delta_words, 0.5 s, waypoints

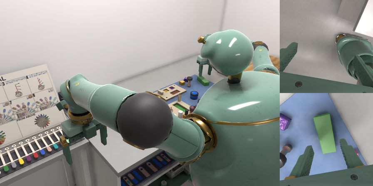R 405 671 1348, 1 100 -1, 95 0 32, 53. L -161 528 541, 0 100 0, 75 0 66, 110. Base. Camera 745, 0 52 86, 100 0 0

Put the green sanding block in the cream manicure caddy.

R left 2 down 41 away 8 cw 2 L right 0 B500500500
